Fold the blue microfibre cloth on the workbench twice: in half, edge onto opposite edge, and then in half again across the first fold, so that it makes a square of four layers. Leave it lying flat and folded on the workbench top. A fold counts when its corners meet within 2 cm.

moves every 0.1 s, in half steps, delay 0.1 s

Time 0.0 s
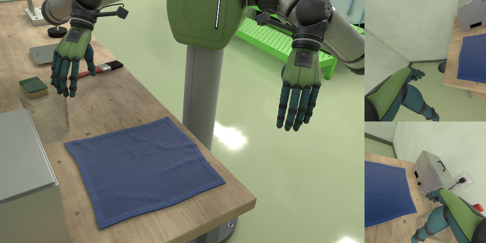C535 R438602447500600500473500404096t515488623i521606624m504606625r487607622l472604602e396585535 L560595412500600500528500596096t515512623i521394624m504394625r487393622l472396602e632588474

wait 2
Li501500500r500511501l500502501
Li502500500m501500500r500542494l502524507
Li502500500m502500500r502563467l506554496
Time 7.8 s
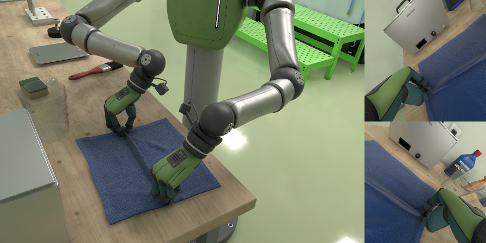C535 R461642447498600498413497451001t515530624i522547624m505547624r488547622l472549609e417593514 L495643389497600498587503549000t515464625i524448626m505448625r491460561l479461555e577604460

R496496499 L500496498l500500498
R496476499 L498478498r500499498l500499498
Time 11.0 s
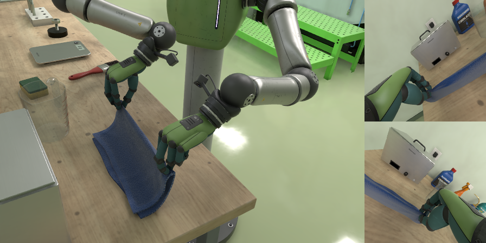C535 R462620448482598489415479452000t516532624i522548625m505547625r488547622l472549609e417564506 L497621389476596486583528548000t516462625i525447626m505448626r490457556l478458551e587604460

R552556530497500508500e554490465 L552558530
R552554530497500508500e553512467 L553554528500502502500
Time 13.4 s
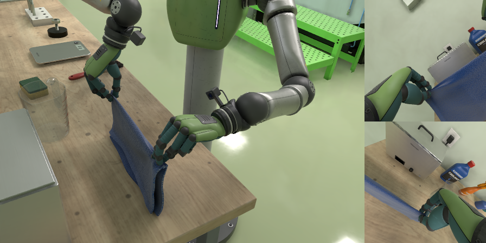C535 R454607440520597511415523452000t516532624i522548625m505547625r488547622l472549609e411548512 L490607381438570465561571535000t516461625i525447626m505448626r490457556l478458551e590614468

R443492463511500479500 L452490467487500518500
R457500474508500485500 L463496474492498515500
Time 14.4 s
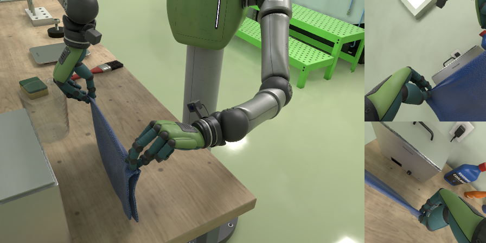C535 R443605433534592520420540455000t516532624i522548625m505546625r488547622l472549609e410551513 L480605375430558459551581528000t516461625i525447626m505448626r490457556l478458551e573615467

R513516508513500480500 L517514509494500511500
R519516511514500474500 L523512511492500513500
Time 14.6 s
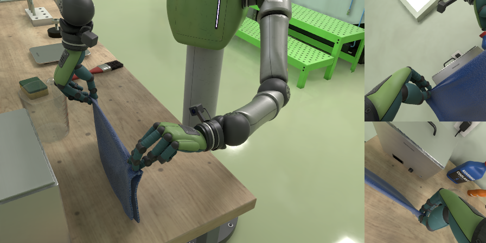C535 R445607434541588523423547456000t516532624i522548625m505546625r488547622l472549609e409552513 L481607376427554458547584527000t516461625i525447626m505448626r490457556l478458551e573618469

R520516513516500472500 L526514516492500515500
R524518516517500470500 L532518519491500517500
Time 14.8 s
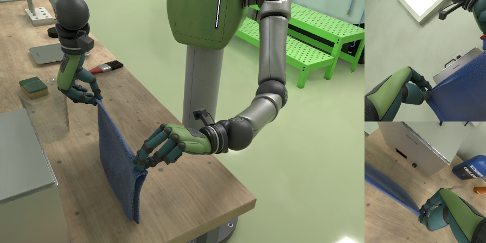C535 R447608435549582528428557459000t516532624i522547625m505546625r488547622l472549609e410555512 L484608377425549457543587524000t516461625i525447626m505448626r490457556l478458551e572621472

R539524522516500472500 L543522522492500515500
R549528527513500478500 L552526530492500513500
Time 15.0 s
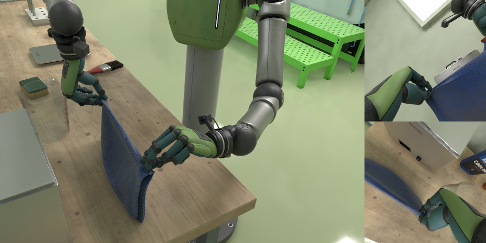C535 R451610437558574533435567463000t516532624i522547625m505546625r488547622l472549609e410558512 L488610379422543455537590522000t516461625i525447626m505448626r490457556l478458551e572625476

R556536532506500487500 L558536533
R560544535 L562544533
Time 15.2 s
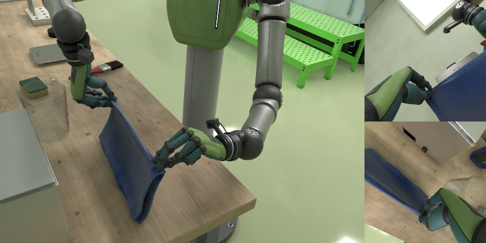C535 R457614441563568536440573466000t516532624i522547625m505546625r488547622l472549609e410562512 L494613383420539454533592519000t516461625i525447626m505448626r490457556l478458551e573630481

R562550535500500502500 L560548535500502498500
R560554533497500508500 L558554533503502494500e551520538
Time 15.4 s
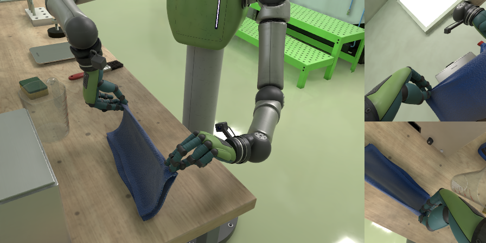C535 R464619445564568536441573466000t516532624i522547625m505546625r488547622l472549609e409565513 L501618386420539454533592519000t516461625i525447626m505448626r490457556l478458551e577634486

R551546528489500517500 L547548527508500487500
R543538524486500526500 L537542522513500480500
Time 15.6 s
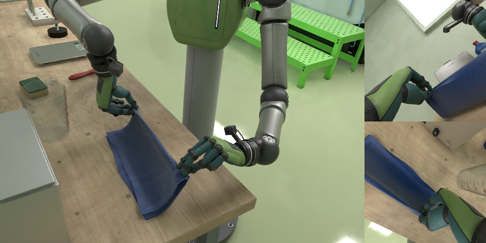C535 R468623447562570535439571466000t516532624i522547625m505546625r488547622l472549609e409567513 L506622389421540454535592520000t516461625i525447626m505448626r490457556l478458551e582636491

R537530522483500530500 L530532517514500476500
R530522517483500530500 L525524512514500476500
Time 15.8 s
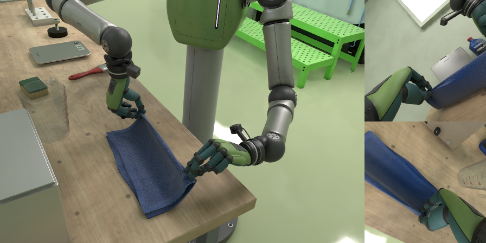C535 R474629451553580530431561461000t516532624i522547625m505546625r488547622l472549609e410567512 L511628392425550457544586525000t516461625i525447626m505448626r490457556l478458551e589636493

R526518516483500532500e524478477 L521520511514500476500
R524514514483500532500 L517516511513500478500
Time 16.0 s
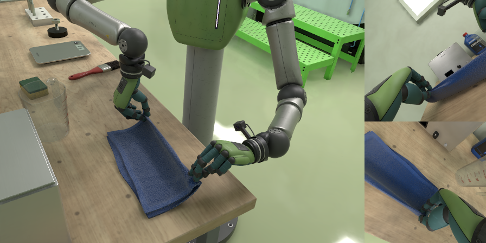C535 R477632452543587524424549457000t516532624i522548625m505546625r488547622l472549609e412566510 L513631394430559460552580529000t516461625i525447626m505448625r490457556l478458551e597634492

R524512514483498532500 L515512508513500478500
R522512513483498530500 L513512508514500476500
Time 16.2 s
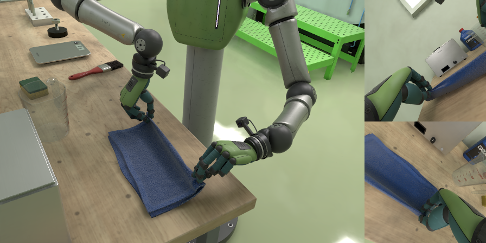C535 R479633453532593518419537454000t516532624i522548625m505546625r488547622l472549609e415564507 L515633395436567463558574533000t516461625i525447626m505448625r490457556l478458551e603631490

R522512513483500530500 L513510508514500476500
R522512513483500532500 L513510508514500476500
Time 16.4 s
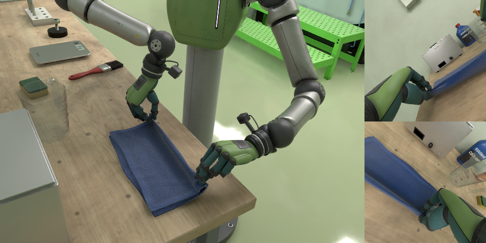C535 R481635455521597512416524452000t516532624i522548625m505547625r488547622l472549609e419562504 L517635396442575467565567537000t516461625i525447626m505448625r490457556l478458551e608627488

R520510513483500532500 L513510506513500478500
R522510513483500532500 L513510506516500476500
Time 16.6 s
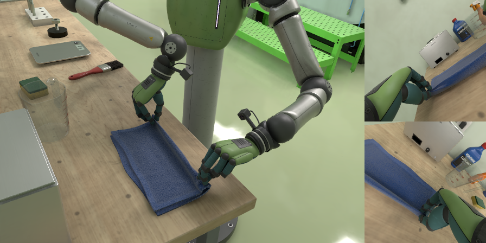C535 R483636456509599506414511451000t516532624i522548625m505547625r488547622l472549609e424562501 L519636397449581470570559540000t516462625i525447626m505449625r490457556l478458551e612623485

R521508511483500530500 L511508506514500476500
R521508511483500530500e563498473 L511508506513500478500
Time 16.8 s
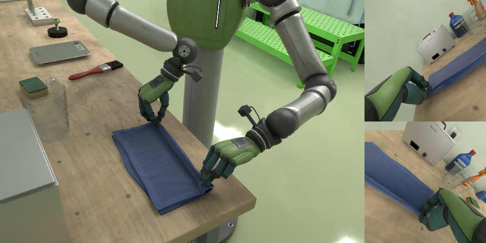C535 R485637457497600499413497451000t516532624i522548625m505547625r488547622l472549609e431562497 L521638398457587475575550543000t516462625i525448626m505449625r490457556l478458551e613620483

R519508511484500526500e560500476 L509508505513500480500
R517508509486500524500 L508506503511500481500
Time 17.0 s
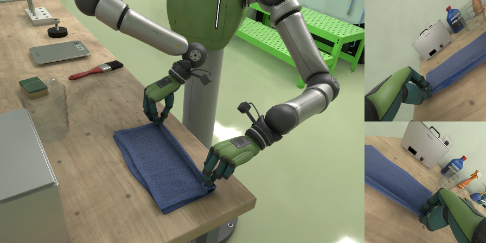C535 R486638458487599493414485451000t516532624i522548625m505547625r488547622l472549609e437562494 L522639399464591479579541545000t516462625i525448626m505449625r490457556l478458551e614618481

R511506508489500519500 L506504503508500485500
R507504505492500513500e523520493 L506504503506500489500
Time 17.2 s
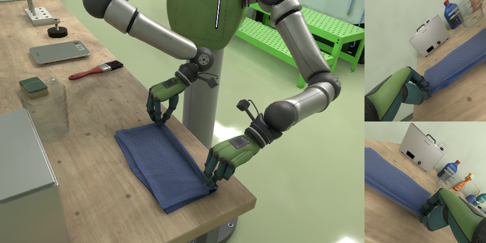C535 R488639458478597488416475452000t516533624i522548625m505547625r488547622l472549609e444562492 L523639399470594483582534547000t516462625i525448626m505449625r490457556l478458551e614616479

R504504503497500508500e510518497
hold
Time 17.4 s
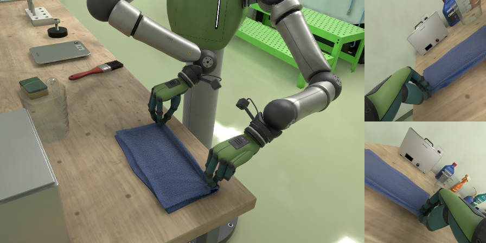C535 R488639459474596485417470453000t516533624i522548625m505547625r488547622l472549609e446564491 L524640399474595484583531547000t516462625i525448626m505449625r490457556l478458551e614615478

hold
hold
R502500502t501514496i498493497m500498498r500503500l499503501e498508502 Lt501483493i498507497m501505497l500500501
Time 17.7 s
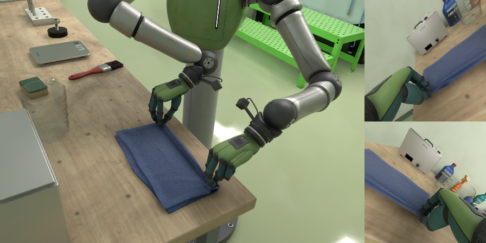C535 R488639459474595485417470453000t516533624i522548625m505547625r488547622l472549609e447565491 L524640399474595484583531547000t516462625i525448626m505449625r490457556l478458551e614615478

R504500503t500500499i499510502m499513501r499515502l497513502e496516501 L502502502t500500498i500493500m502491500r500501502l501502502
R504500503t499485500i500526501m499526501r499533502l498526501e495520503 L504502503t499519500i501475502m501478501r500502507l500501504
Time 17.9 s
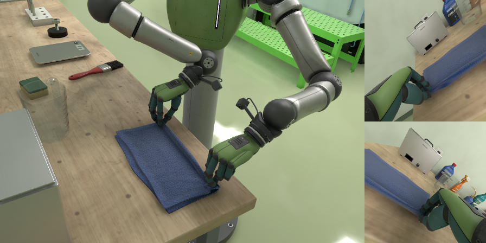C535 R488639459474595485417470453000t516533624i522549625m505548626r488547622l472549610e447566491 L524640399474595484583531547000t516462625i525448626m505449625r490457556l478458551e614615478

R504496503t499479501i500529500m500529501r499531500l500526500e496516501 L506496503t499527500i500476500m500474500r500502505l500502505
R504482501t499481501i499522499m500517499r501519498l502518499 L503482505502502500500i499483499m500479500
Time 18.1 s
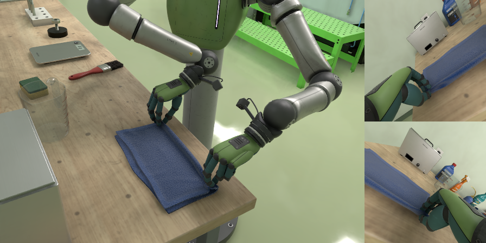C535 R489639459474595485417470453014t516530624i522559627m504560626r486563624l469562611e446568491 L524640400474595484583530547010t516465624i525439627m507439625r490459559l478460553e614615478

R504470499500498500500t500491500i499511499m500511499l501510498e500476498 L503470505500504500500i498491498r500500502l500500502
R503470496502488498500m500505499r501502499l502506498e496454499 L501468504498512498500m500496500r500500502l501500502
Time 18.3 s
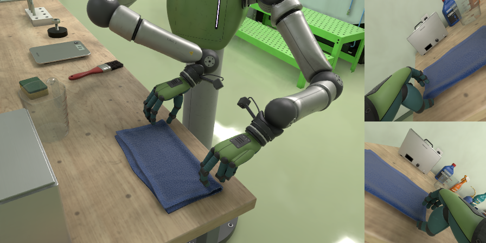C535 R489637459474595485417470453047t515515625i521577626m504576626r487580623l471578611e446568491 L524639400474595485583530547046t515484625i525424626m506422625r490460562l478461556e615614478

R501478494504476499500e485454504 L499478506497522495500r500500502
R497482490505468497500l501502500e473460508 L495482507497530493500i500499500r500500502l501500502
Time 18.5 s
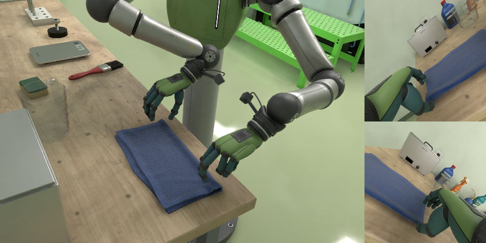C535 R490634459475596485419471450053t515513624i521581626m504580626r487582622l471582609e446564491 L525635401474595485585530544053t515488625i524420626m506419625r490459563l478460557e615613477

R496484485507464495500e464462513 L493484509497536493500r500500502
R497484481507462495500 L490484511497538493500r500500502l500500501
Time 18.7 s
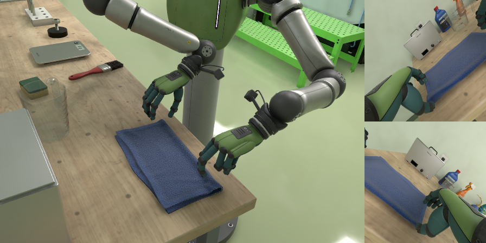C535 R490632458478596484425472440054t515512624i521581626m504581625r488582622l472584609e443559492 L524633402474596487590529533054t515488625i523419625m506419625r490460564l479461558e614611475

R497484477507462495500e455480520 L490486513497536493500
R496486473507462497500e452486521 L488486516495536493500
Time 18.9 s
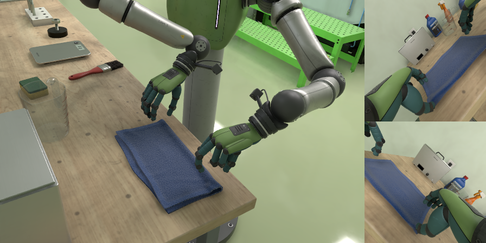C535 R489630456482597484434476429054t515512624i521581626m504581625r488582622l472584609e438555494 L523631403475596489594527520054t515488625i523419626m506419625r490460566l479461559e612609472

R494488469505462497500e456482524 L485488518495536493500
R493490465505462495500e458480524 L485492520497536493500
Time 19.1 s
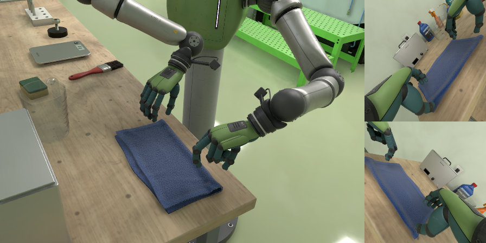C535 R489629453485598484445479419054t515512624i521581626m504581625r488582622l472584609e433554496 L522630405476597491597525506054t515488625i523419626m506419625r490460566l479461559e610608470

R493492463507464495500e458482524 L483494522497536493500
R492494458507464495500e462488523 L480496523497536493500
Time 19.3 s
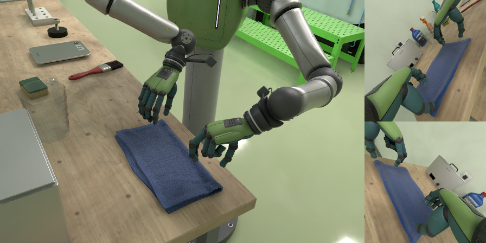C535 R489628449489598484457481412054t515512624i521581626m504581625r488582622l472584609e429551499 L521629407477597492597522492054t515488625i523419626m506419625r490460566l479461559e607606468

R493496454507462495500e466490523 L480496527497538493500
R491500454505462495500e471494520 L478498527495536493500
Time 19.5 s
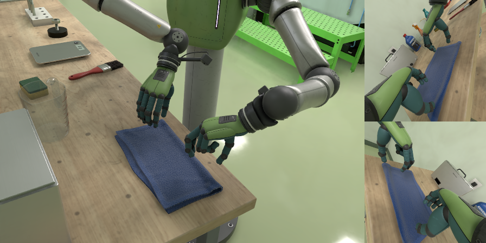C535 R488627445493599486469484406054t515512624i521581626m504581625r488582622l472584609e425550501 L519628410479598494596520478054t515488625i524419626m506419625r490460566l479461559e604605466

R491500452505464495500 L478500527495536493500
R491502450507464495500 L476502529497536493500
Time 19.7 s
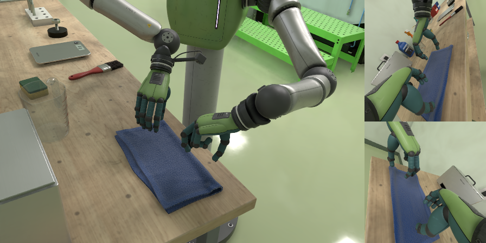C535 R488627440496599487483487402054t515512624i521581626m504581625r488582622l472584609e422549503 L516628413480598495592517465054t515488625i524419626m506419625r490460566l479461559e601604464

R491504448507462495500 L475502531497536493500
R493506450507462495500 L476506529497536493500
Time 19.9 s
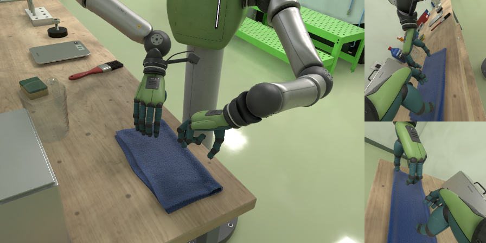C535 R487627434499599490497490401054t515512624i521581626m504581625r488582622l472584609e420549505 L514628416482598496586514452054t515488625i524419626m506419625r490460566l479461559e597603462

R493508450507462495500e507494495 L476506529495536493500
R493510452505462495500e516494490 L478508527495536493500
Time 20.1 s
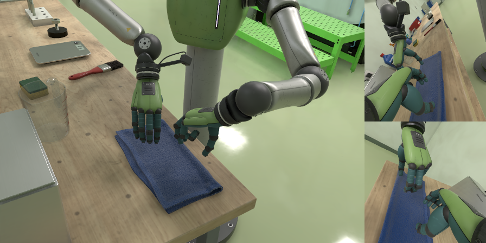C535 R486628429502600493511493401054t515512624i521581626m504581625r488582622l472584609e419549505 L511629419484599497579511440054t515488625i524419626m506419625r490460566l479461559e593603461

R493510454505464497500e516504488 L478510527497536493500
R494510461505466497500e512522488 L481512521497532493500
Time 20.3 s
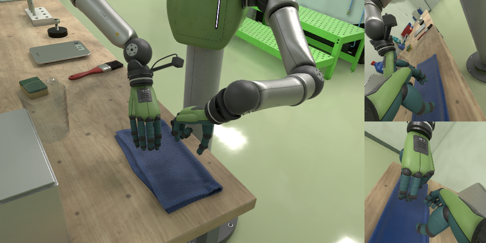C535 R486629424505600496525495403054t515512624i521581626m504581625r488582622l472584609e421548504 L509629422486599497570508429054t515488625i524419626m506419625r490460566l479461559e589602459

R497512467505468497500e505540491 L485510518497530493500
R498512475503476496500e503544492 L490510515497524495500
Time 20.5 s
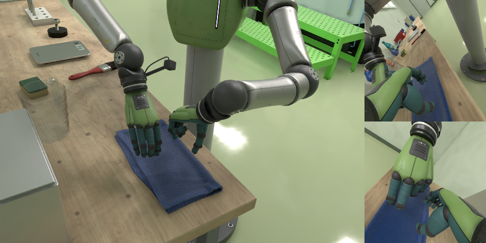C535 R485630419506600499537497407054t515512624i521581626m504581625r488582622l472584609e423550503 L507631425488599497561505421054t515488625i524419626m506419625r490460566l479461559e585601458

R496512483502482498500 L493510509498516498500
R499508492 L495506505500508498500
